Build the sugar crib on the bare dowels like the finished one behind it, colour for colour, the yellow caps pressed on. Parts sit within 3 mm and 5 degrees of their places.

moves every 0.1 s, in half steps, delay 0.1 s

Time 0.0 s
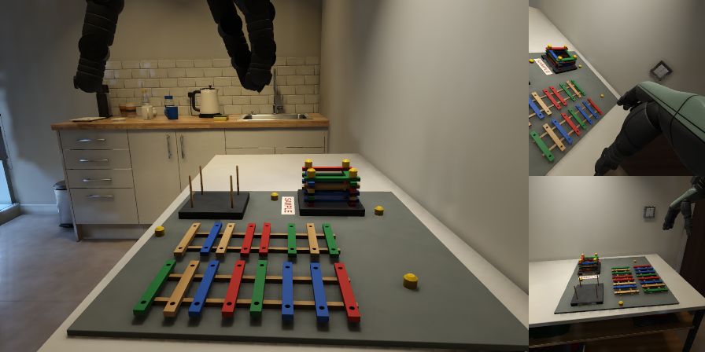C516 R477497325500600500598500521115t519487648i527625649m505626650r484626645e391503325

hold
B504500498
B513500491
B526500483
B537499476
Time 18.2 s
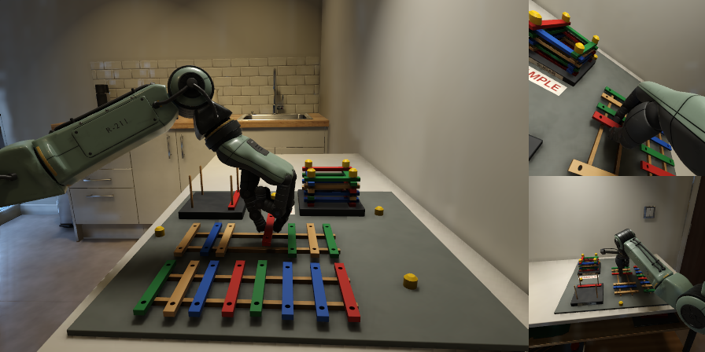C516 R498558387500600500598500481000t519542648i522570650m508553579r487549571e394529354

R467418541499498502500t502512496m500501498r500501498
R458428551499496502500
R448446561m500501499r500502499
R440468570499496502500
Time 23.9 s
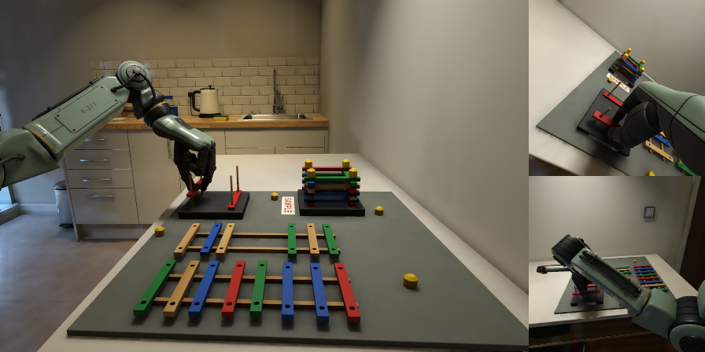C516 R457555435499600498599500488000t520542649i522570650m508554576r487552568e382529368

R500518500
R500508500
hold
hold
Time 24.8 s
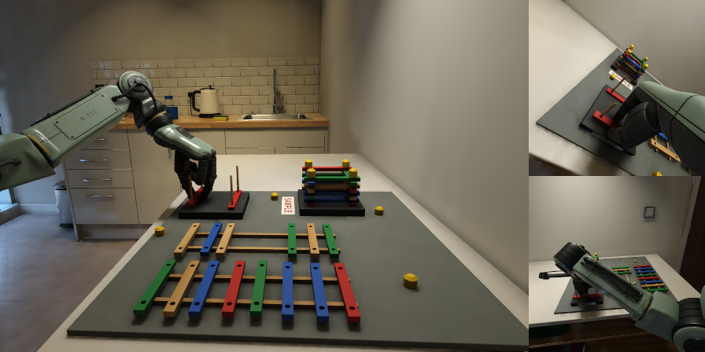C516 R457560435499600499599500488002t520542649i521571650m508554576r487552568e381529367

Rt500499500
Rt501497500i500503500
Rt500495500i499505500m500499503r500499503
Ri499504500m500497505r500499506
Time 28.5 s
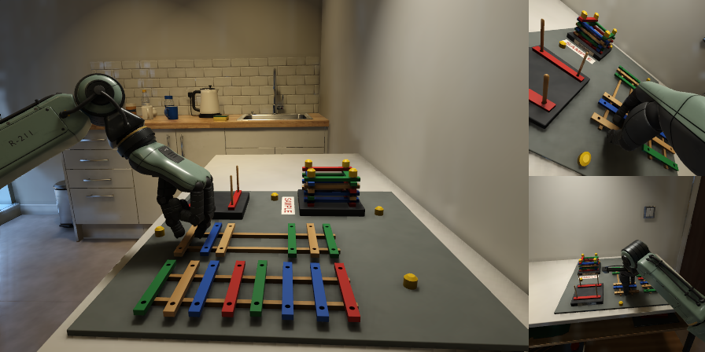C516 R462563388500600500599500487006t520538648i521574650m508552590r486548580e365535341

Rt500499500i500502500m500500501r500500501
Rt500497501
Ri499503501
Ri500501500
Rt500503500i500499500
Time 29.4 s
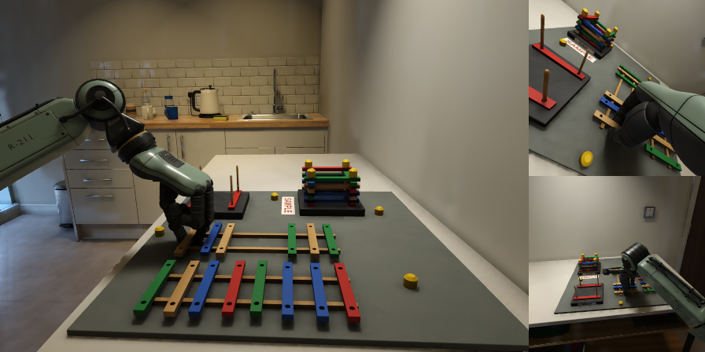C516 R462564388500600500599500487001t519542649i521572651m508552590r486548580e365535341

Rt500507498i501492498m500500498r500500498
Rt501512496i502488496m500499496r500500496
Rt501513496i502487496
Rt502513496i502487496m500500496r500500496
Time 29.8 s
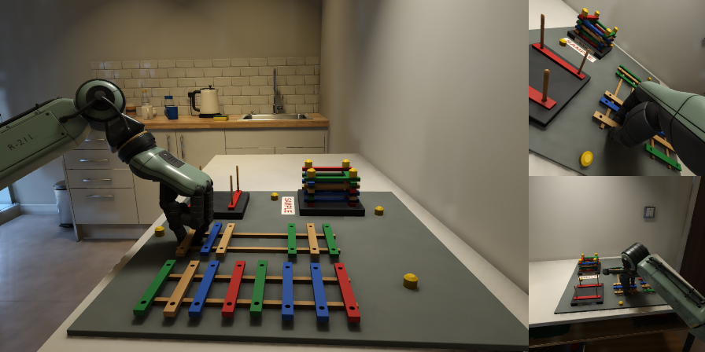C516 R462564388500600500599500487000t519543649i521571650m508552588r486548578e365535341

Rm500500496r500500497
R500498500m500500496r500500497
R500488500m500500496r500501497
R500470500
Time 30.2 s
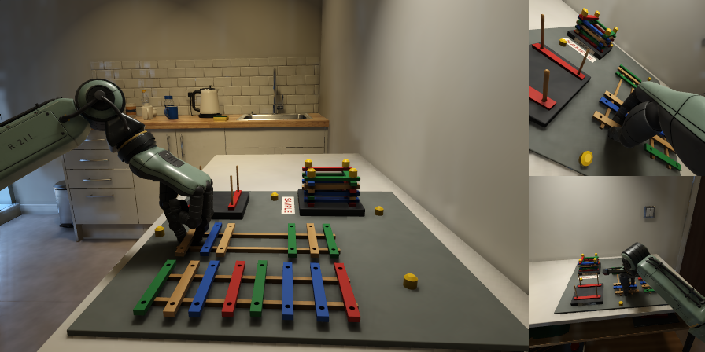C516 R462564388500600500599500487000t519543649i521571650m508552582r486548573e365535341

R500444500500492500500m500500496r500501497
R500422500500482500500
R501414506500468500500m500501497r500501497
R501416513500454500500
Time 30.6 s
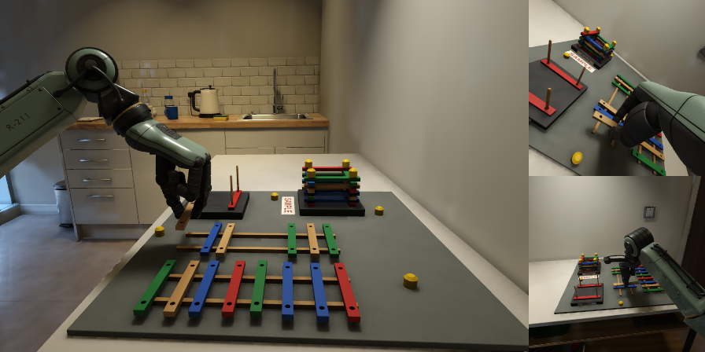C516 R462553388500600500600500494000t519543649i521571650m508552578r486550570e368535343

R504432529500448500500
R506450548500446500500m500501498r500501499
R508470562499442502500
R509488572499438502500
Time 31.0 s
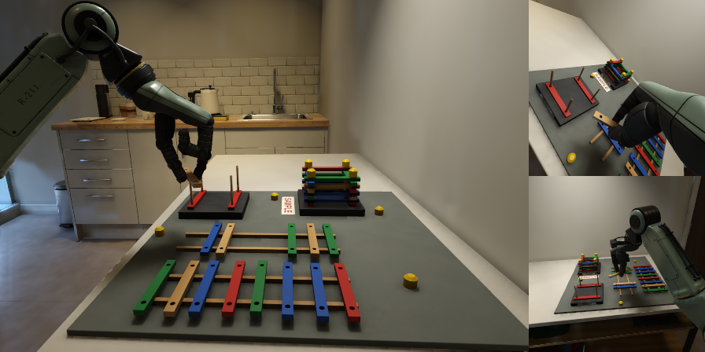C516 R463536396501600499593499537000t519543649i521571650m508554576r486551568e376534347

R508496576500438500500
R508500576502438501500
R510500577502438501500
R509500579503438499500
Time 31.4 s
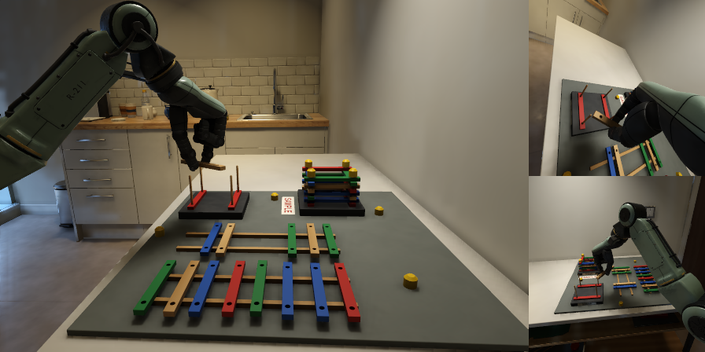C516 R465535413501600498565501576000t519543649i521571650m508554575r486551567e387531353

R510502584503440499500
R509502586502444501500
R508502581502454501500
R507502571502466501500
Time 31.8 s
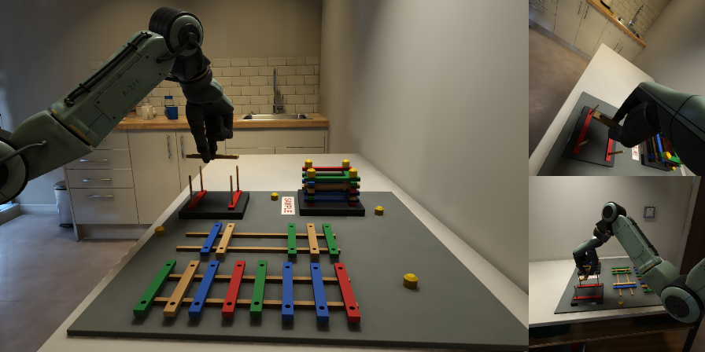C516 R466535429502600499530501595000t519543649i521571650m508554575r486551567e400525362

R506504555502482501500
R503508541
R502512526
R500514510
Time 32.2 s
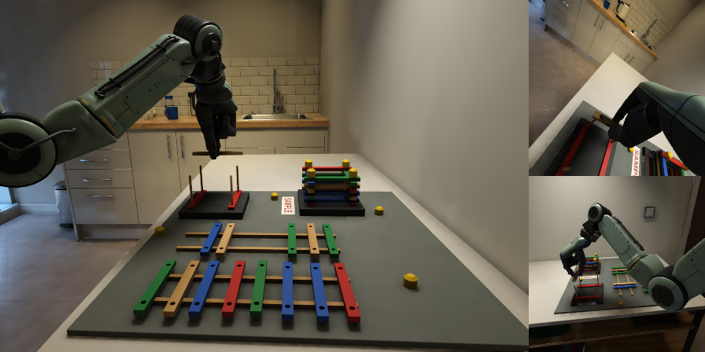C516 R468536442501600499514501599000t519543649i521571650m508554575r486551567e406521369

hold
hold
hold
R498514499
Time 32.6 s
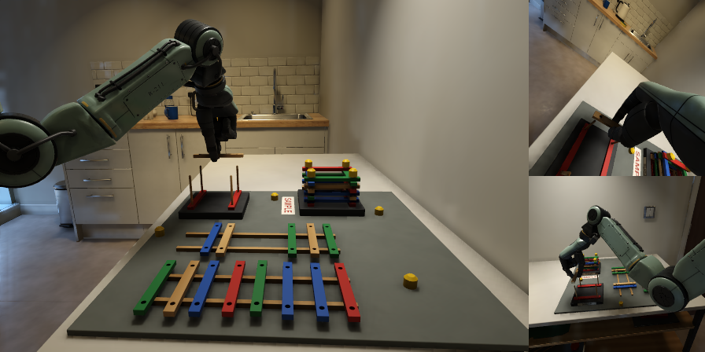C516 R468538443501600500514500599000t519543649i521571650m508554575r486551567e406521369

R497526501500502500500
R499524502
R500516500t503513496
R500514500
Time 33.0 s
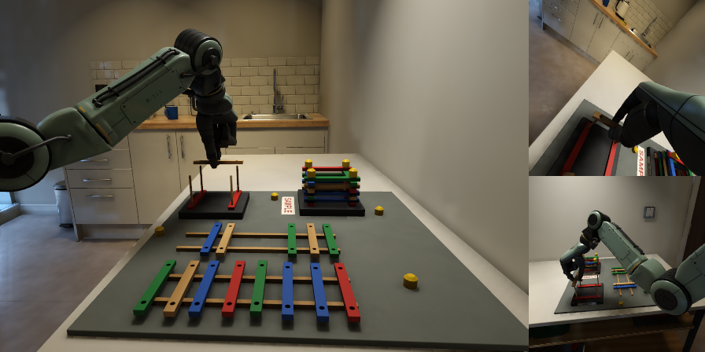C516 R468542443501600500515500599000t519543649i521571650m508554575r486551567e404522368

R500512500501500498500
R498508499
hold
hold
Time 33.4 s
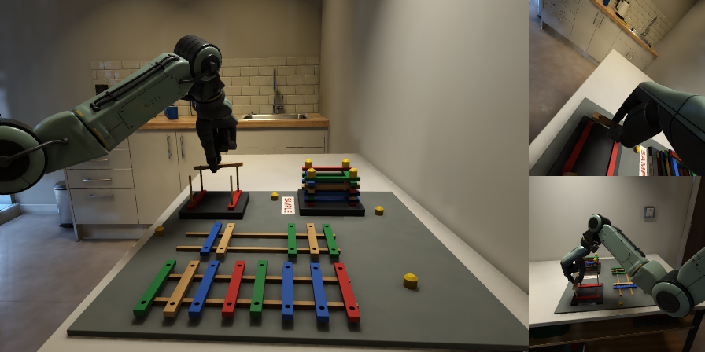C516 R468545443502600500515500599000t520543649i521571650m508554575r486551567e403523367

R500496500
R500490500
R500486500
R500484500
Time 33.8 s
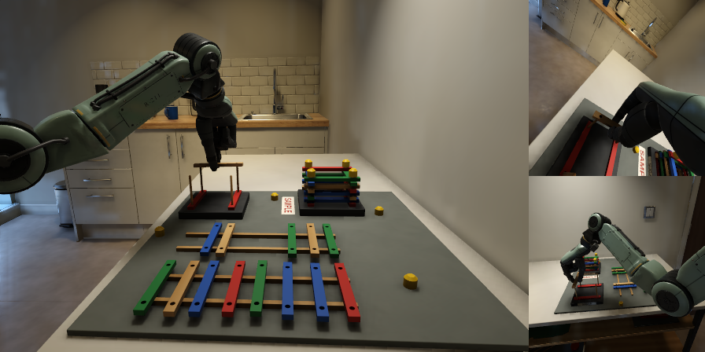C516 R468543443502600500515499599000t520543649i521571650m508554575r486551567e403522368

R500478500
R500472500
R500482500
R500494500
